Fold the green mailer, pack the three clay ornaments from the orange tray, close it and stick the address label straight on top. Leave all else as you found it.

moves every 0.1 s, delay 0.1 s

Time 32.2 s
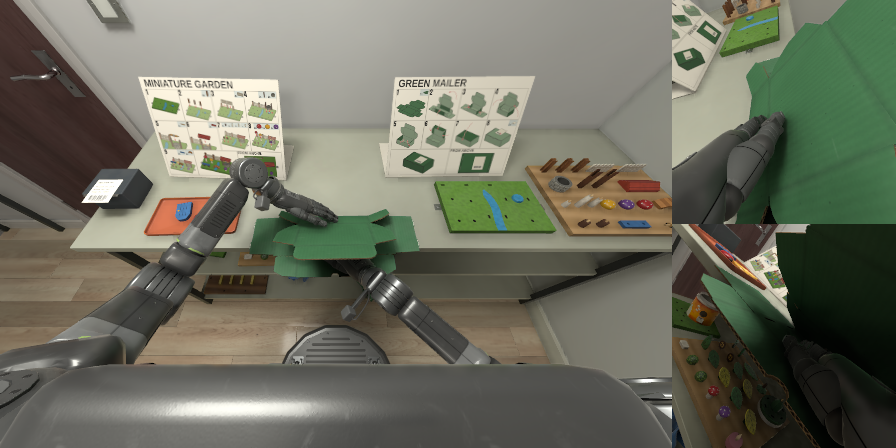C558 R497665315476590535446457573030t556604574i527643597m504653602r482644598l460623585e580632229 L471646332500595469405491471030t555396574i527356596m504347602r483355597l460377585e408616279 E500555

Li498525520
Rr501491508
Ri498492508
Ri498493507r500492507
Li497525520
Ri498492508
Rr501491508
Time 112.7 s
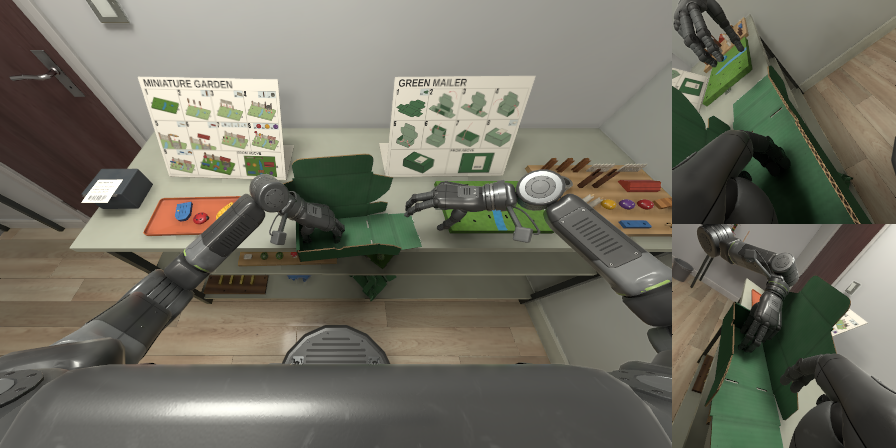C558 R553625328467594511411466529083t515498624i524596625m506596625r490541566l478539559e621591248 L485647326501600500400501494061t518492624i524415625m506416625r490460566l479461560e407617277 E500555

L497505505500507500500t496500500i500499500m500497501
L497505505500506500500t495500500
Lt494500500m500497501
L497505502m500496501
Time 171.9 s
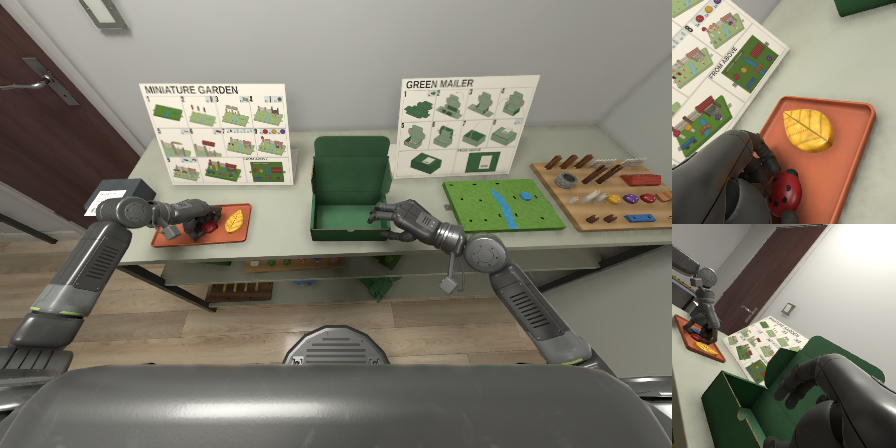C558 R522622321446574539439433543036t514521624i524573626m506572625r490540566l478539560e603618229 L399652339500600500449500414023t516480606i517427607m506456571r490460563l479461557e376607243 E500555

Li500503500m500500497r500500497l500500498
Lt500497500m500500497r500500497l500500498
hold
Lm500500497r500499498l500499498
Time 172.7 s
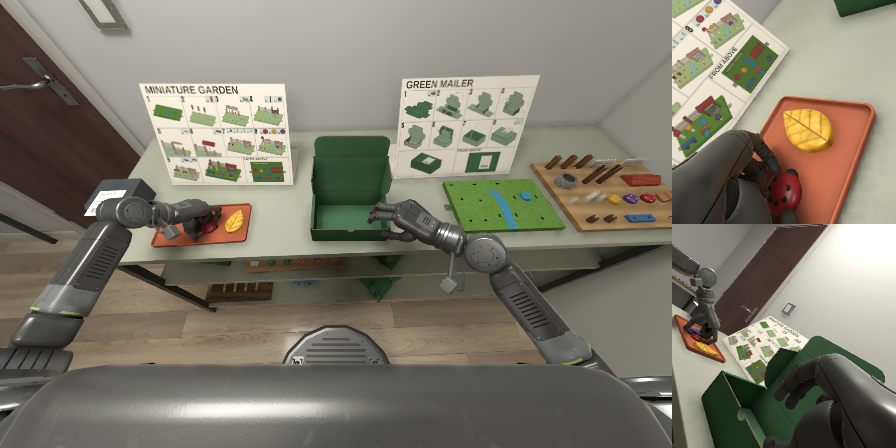C558 R522622321446574539439433543036t514521624i524573626m506572625r490540566l478539560e603618229 L399651339500600500449500414023t516480606i516427608m506456565r490459559l479459553e376607243 E500555

L500487501t501496499i501505499
L500482501
L500477500
L501474500
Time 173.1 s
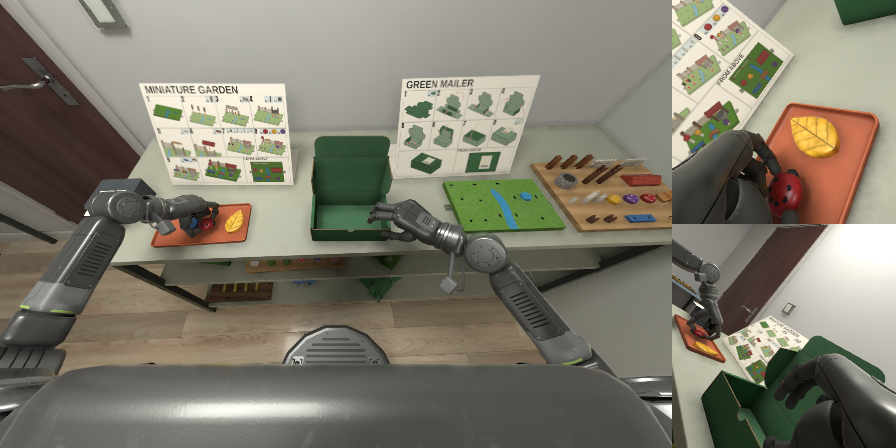C558 R522622321446574539439433543036t514521624i524573626m506572625r490540566l478539560e603618229 L399644339500600500449500414024t517480607i517427608m506455565r490459558l478459552e374604243 E500555

L501483500
hold
hold
L500499501
R503500501 L503499500
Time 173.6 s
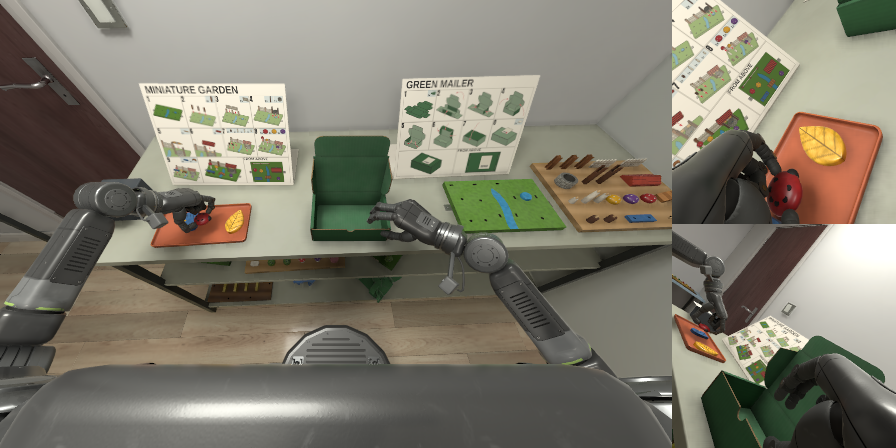C558 R522622321446574539439433543036t514521624i524573626m506572625r490540566l478539560e603618229 L399640339500600500449500414024t517480607i517427608m506455565r490459558l478459552e373603244 E500555

R515499504499497498500 L517496498500504500500
R530498507497493495500 L534494495500508500500
R542497510496491494500 L547491493500510500500
R547498511496490493500 L552490492499511500500
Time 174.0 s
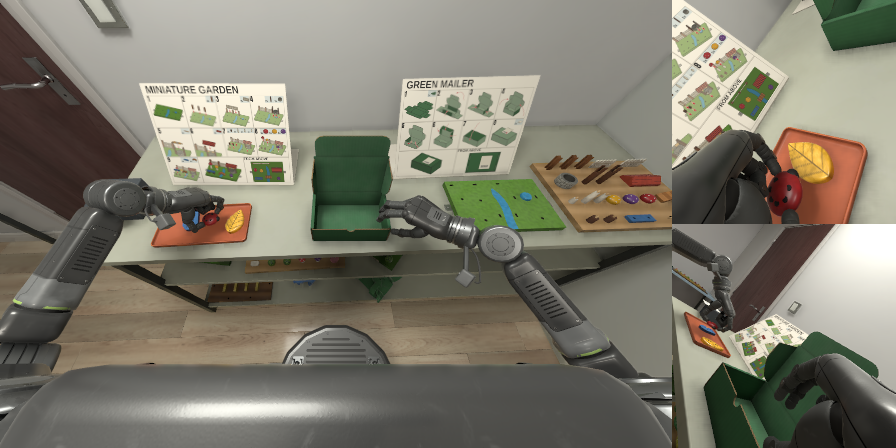C558 R533622323447579532432438540036t514521624i524573626m506572625r490540566l478539560e610612232 L411638336500600500442500419024t517480607i517427608m506455565r490459558l478459552e374604246 E500555

R549497511496490493500 L553490492500512500500
R548496511496490493500 L554490491500513500500
R541497509497491493500 L553490491500512500500
R532498507498493494500 L553490492500512500500e519513523
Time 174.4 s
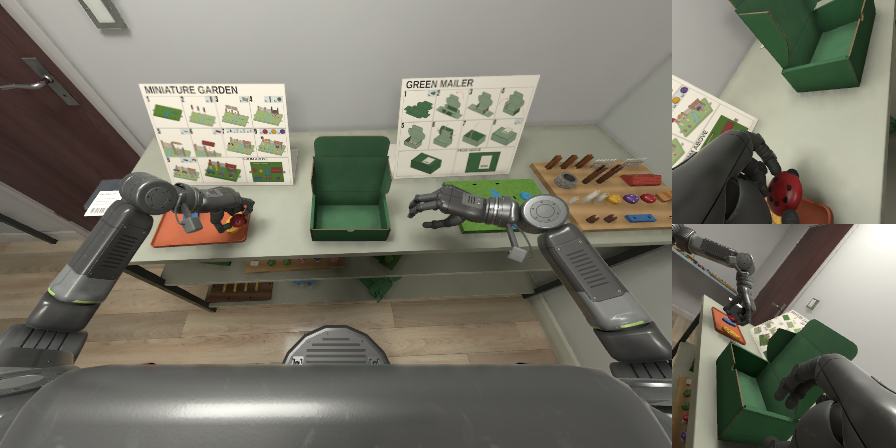C558 R552621326452585521421447532036t514521624i524573626m506572625r490540566l478539560e615604238 L433634332500600500428500431024t517480607i517427608m506455565r490459558l478459552e378608253 E500555

R518499504498496497500 L553490492500512499500e522514525
L553489491500512499500e523511526
L553489491500512500500e526509528
L553490491500513500500
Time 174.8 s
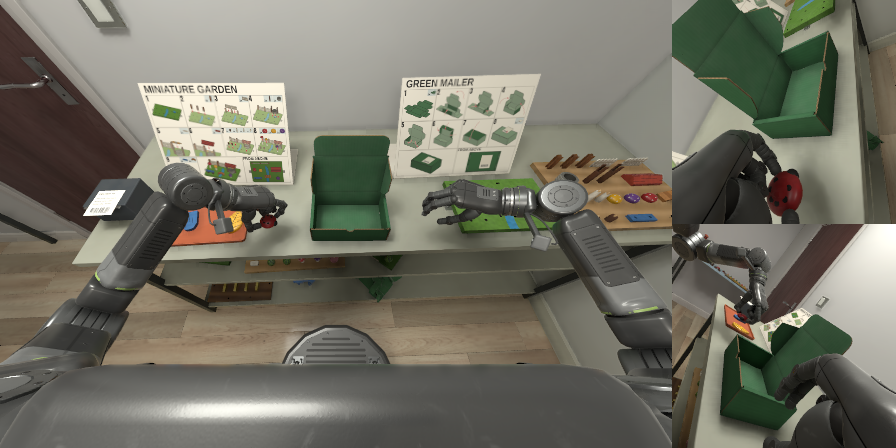C558 R557620327453587517419450530036t514521624i524573626m506572625r490540566l478539560e616603240 L456630328500600500417500444024t517480607i517427608m506455565r490459558l478459552e388612264 E500555

L553491492500513499500
L552492494500512499500
L553495498500512500500
L554498502500512500500
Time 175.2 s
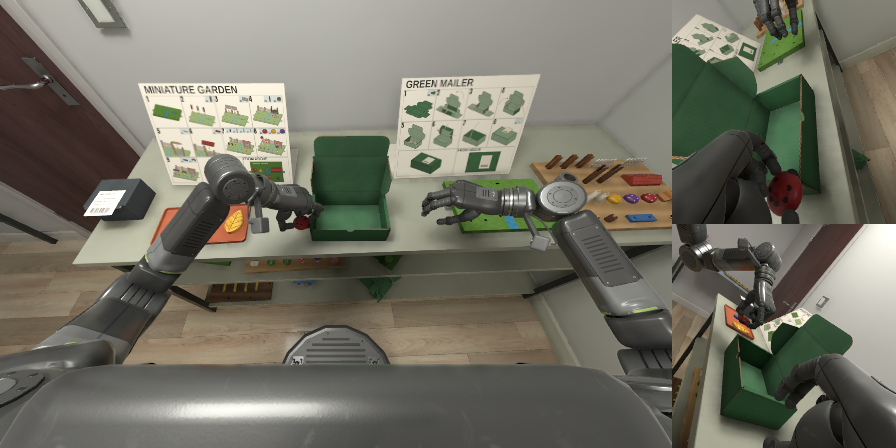C558 R557621327453587517419450530036t514521624i524573626m506572625r490540566l478539560e616603240 L478627326500600500408500461024t517480607i517427608m506455565r490459558l478459552e402615276 E500555

L553502508500512499500
L552506512500512499500
L549509514500512499500
L544513515500511499500
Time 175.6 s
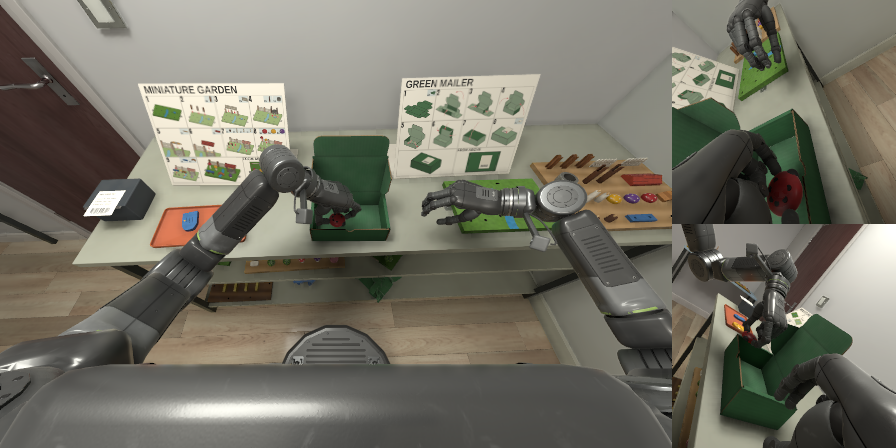C558 R556621327453587517419450531036t514521624i524573626m506572625r490540566l478539560e616603240 L501629330500600500402500478024t517480607i517427608m506455565r490459558l478459552e420613287 E500555

L527524512500506499500
L511535508
L500539503
R498498499 L498537501501500500500
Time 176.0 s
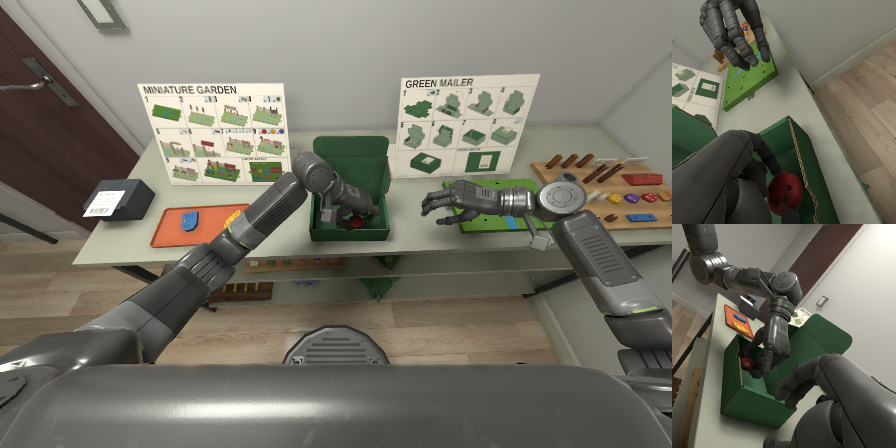C558 R556621327453587517419450531036t514521624i524573626m506572625r490540566l478539560e616603240 L509642334500600499401500484024t517480607i517427608m506455565r490459558l478459552e426615287 E500555

L498529500
L499519499
L499510499
hold
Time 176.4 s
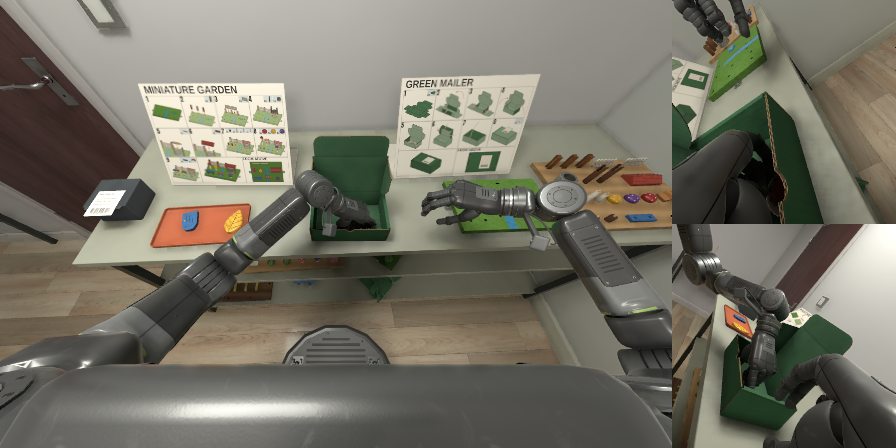C558 R556620327453587517419450530036t514521624i524573626m506572625r490540566l478539560e616603240 L509652334500600500401500484024t517480606i517427608m506455565r490459558l478459552e427618284 E500555

hold
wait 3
R498499499
hold
hold
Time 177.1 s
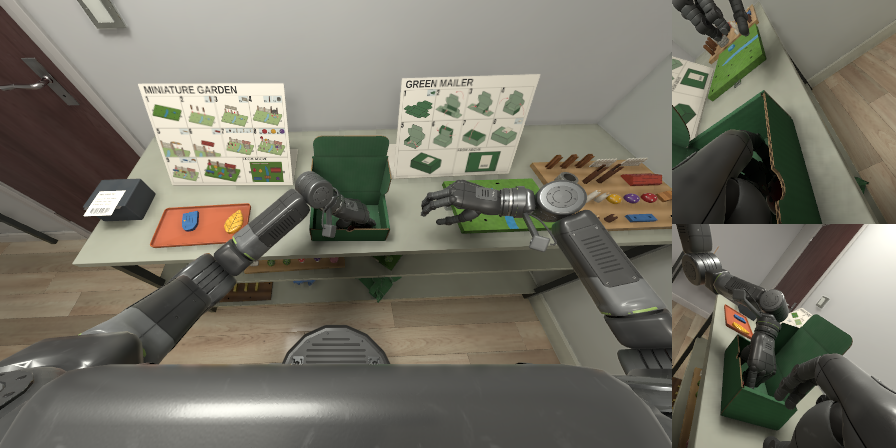C558 R556620327453587517419450530036t514521624i524573626m506572625r490540566l478539560e616603240 L509652334500600500401500484024t517480607i517427608m506455565r490459558l478459552e426618284 E500555

hold
Lt499498500i500502500
L500499500t500499500i500501500
Lt500501500i500499500
Lt500502500i500498500
Lt499503500i500498500
Lt499503500i500497500
Lt499504501i499495500m500501504r500500502l500501502
Lt500502501i499495501m500500506r500502503l500501504
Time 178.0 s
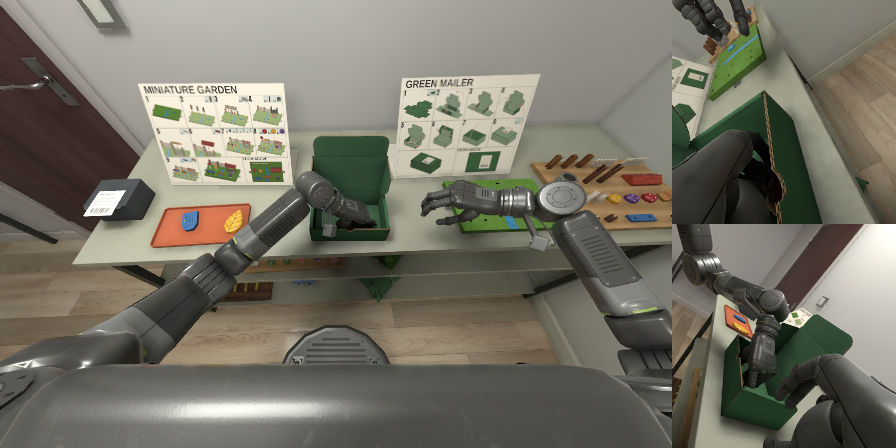C558 R556620327453587517419450531036t514521624i524573626m506572625r490540566l478539560e616603240 L509652334500600500401500484029t516483607i517424608m506455565r490459558l478459553e427618284 E500555

Li499496501m500501507r501503504
Li499499500m500500505r500502503l500500503
Lr500500502
L499498500m500500502r500500502l500500502
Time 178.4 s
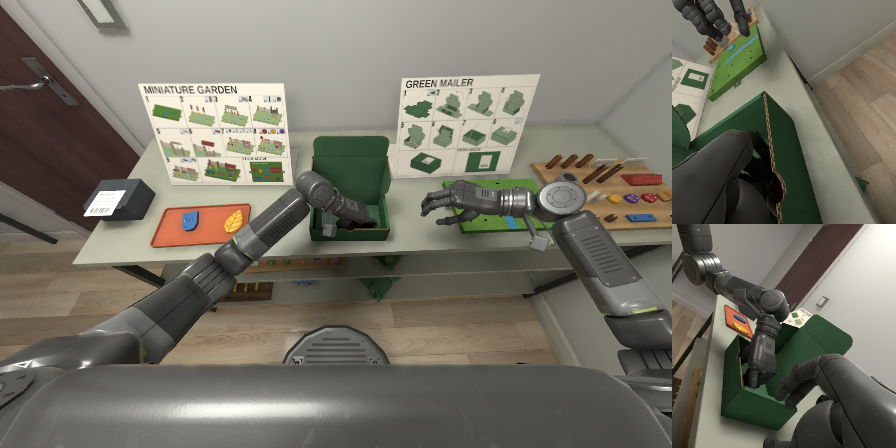C558 R556620327453587517419450530036t514521624i524573626m506572625r490540566l478539560e616603240 L509651334500600500401500484031t516485608i516420608m506456573r490461563l478460557e427618284 E500555

Li500500501r500500502
L499497499r500500502l501500501
L499490499i500501500r500499502l501501501
L499478500r500499501
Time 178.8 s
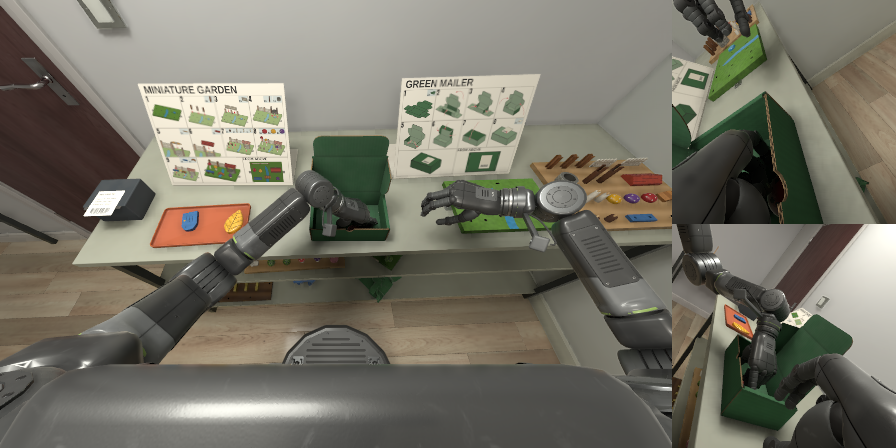C558 R556620326453587517419450531036t514521624i524573626m506572625r490540566l478539560e616603240 L509651334500600500401500484031t516485608i516420609m506456574r490461565l478460559e426617284 E500555

L499464499r500499501
L499453496e502490512
L492456494500496500500
L481472493500488500500
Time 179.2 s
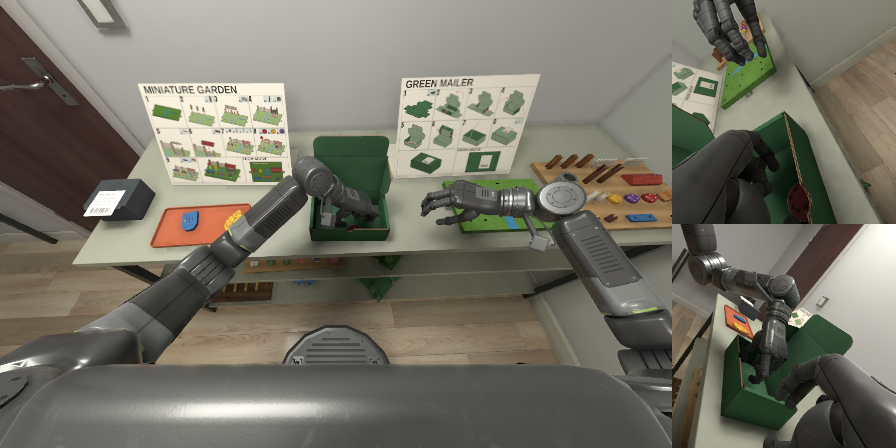C558 R556620326453587517419450531036t514521624i524573626m506572625r490540566l478539560e616603240 L508635333500600500401500483031t516485608i516421608m506456574r490460566l479461559e426614288 E500555

L472489494499483500500
L470496494499481499500
L470499495500481500500
L471500495500481500500
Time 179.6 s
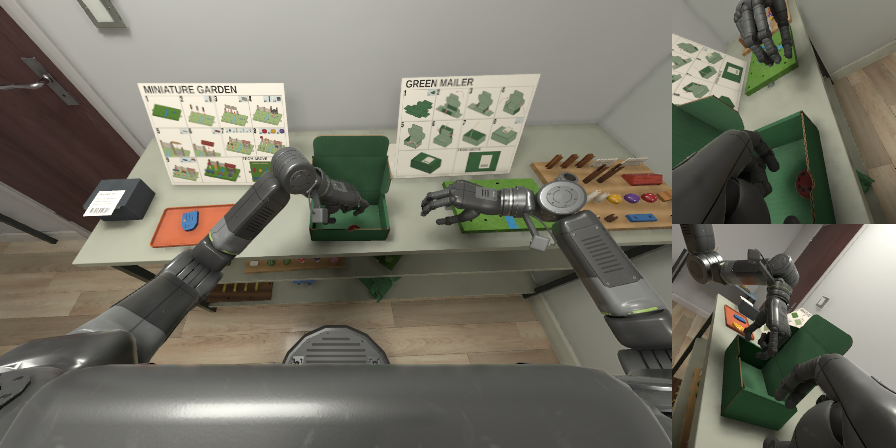C558 R556620326453587517419450530036t514521624i524573626m506572625r490540566l478539560e616603240 L498630331501600500409501460031t516485608i516421608m506456574r490460566l479461559e417617282 E500555

L471499495500481500500
L471499495500482500500
L471499496500482501500
L471500496500482501500
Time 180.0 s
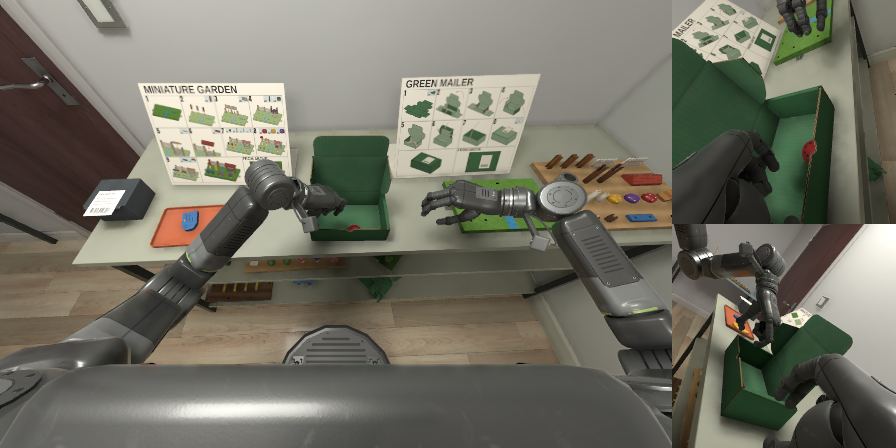C558 R556620327453587517419450530036t514521624i524573626m506572625r490540566l478539560e616603240 L485630329501600500423501436031t516485608i516421608m506456574r490460566l479461559e409619275 E500555

L470500496500481500500
L471500496500481500500
L471499497499481500500
L471499498499482500500
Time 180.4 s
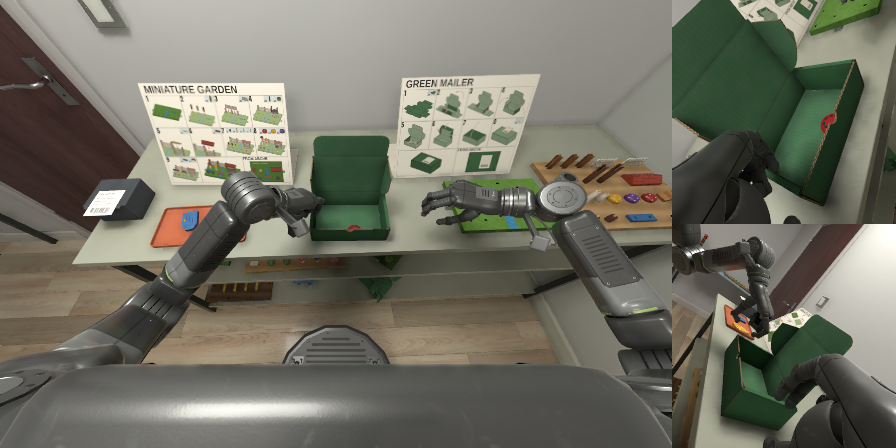C558 R556620327453587517419450530036t514521624i524573626m506572625r490540566l478539560e616603240 L473630327500600500444500417031t516485608i516421608m506456574r490460566l479461559e403621267 E500555

L471500500500482501500
L470500501500481501500
L471500502500482500500
L471499504500481500500
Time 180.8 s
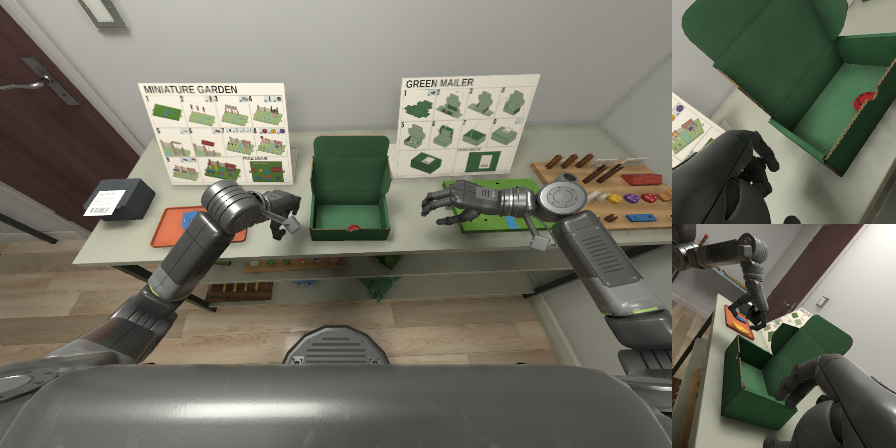C558 R556620327453587517419450530036t514521624i524573626m506572625r490540566l478539560e616603240 L461630328500600500469500405031t516485608i516421608m506456574r490460566l479461559e399621262 E500555

L471499505500481501500
R499499500 L471500506500482501500
L471500507500482500500
L471500508500481500500
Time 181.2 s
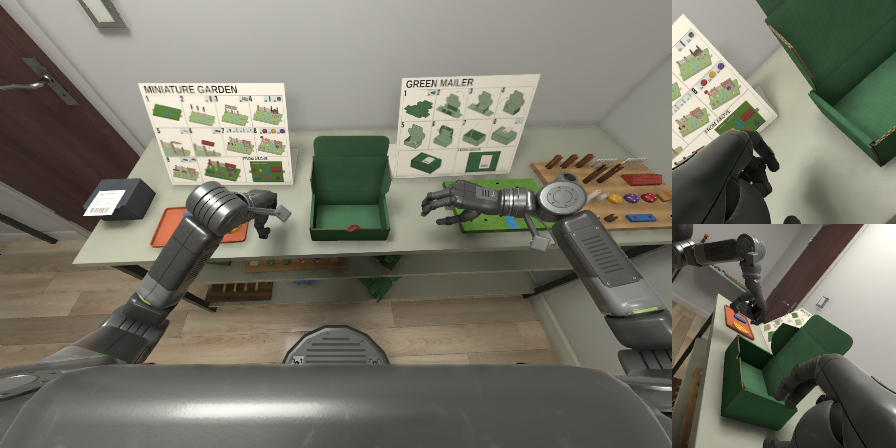C558 R556620327453587517419450530036t514521624i524573626m506572625r490540566l478539560e616603240 L449630330500600500495500400031t516485608i516421608m506456574r490460566l479461559e398621259 E500555

L471500508500481500500
L470499509500481500500
L471499509500482501500
L471500508500481501500
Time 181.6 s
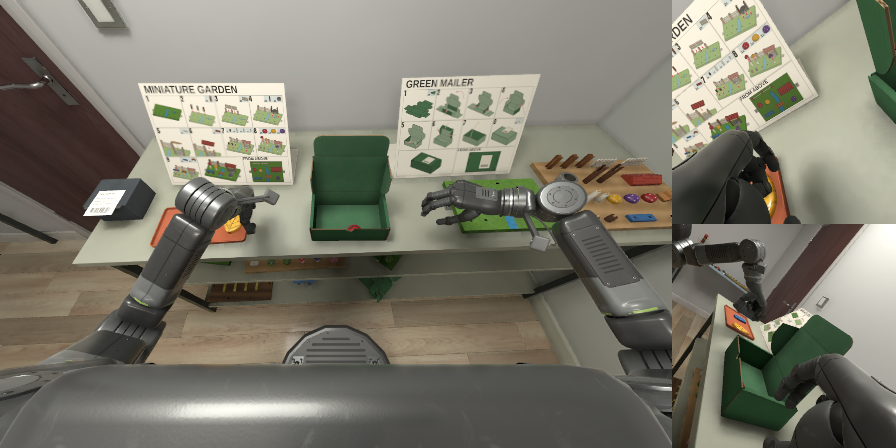C558 R556620327453587517419450530036t514521624i524573626m506572625r490540566l478539560e616603240 L437630334501600500523500403031t516485608i516421608m506456574r490460566l479461559e397621259 E500555

L471499508500481500500
L471500508500481500500
L471499508500482500500
L473500508500483500500
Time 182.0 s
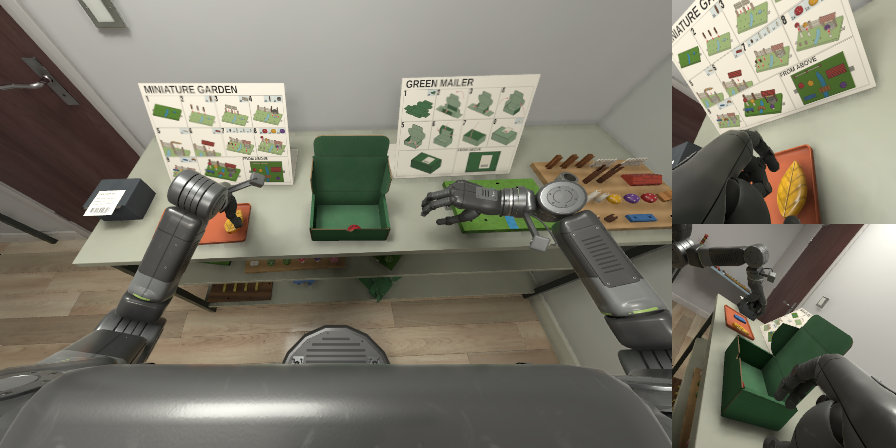C558 R556620326453587517419450530036t514521624i524573626m506572625r490540566l478539560e616603240 L425630337500600500549500413031t516485608i516421608m506456574r490460566l479461559e398621260 E500555

L479499506500486500500
L490499503
L497499500
hold
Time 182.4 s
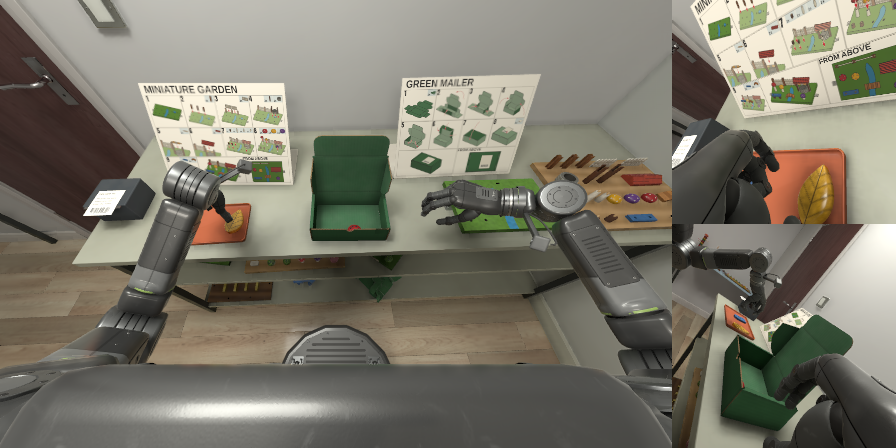C558 R556620326453587517419450530036t514521624i524573626m506572625r490540566l478539560e616603240 L418630339501600500562500422031t516485608i516421608m506456574r490460566l479461559e398621261 E500555

hold
hold
hold
L498500500
hold
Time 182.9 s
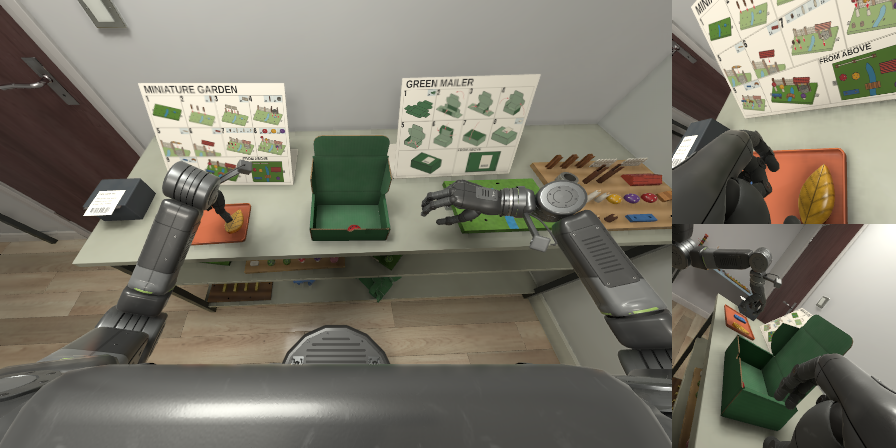C558 R556620326453587517419450530036t514521624i524573626m506572625r490540566l478539560e616603240 L418630339500600500562500421031t516485608i516421608m506456574r490460566l479461559e398621261 E500555

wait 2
L500500500t500501501i500499502m500500501
Lt501504508i501494510m499499512
Lt501513514i502484515m498490531
Lt499521514i505477512m499461546
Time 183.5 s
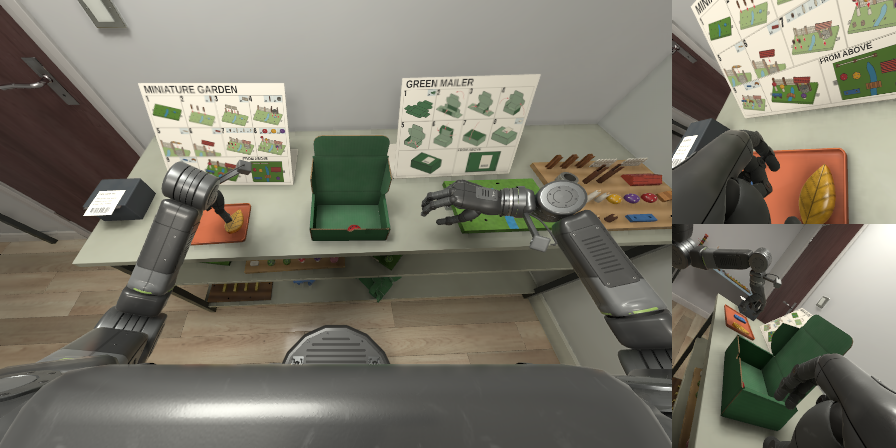C558 R556620326453587517419450530036t514521624i524573626m506572625r490540566l478539560e616603240 L417630339500600500562500421037t517488613i516416616m506457583r490460566l479461559e398621260 E500555

Lt498521507i505485506m501441536
Lt499512501i506495502m502457517
Lt499506499i504498500m502475501
Lm500490499
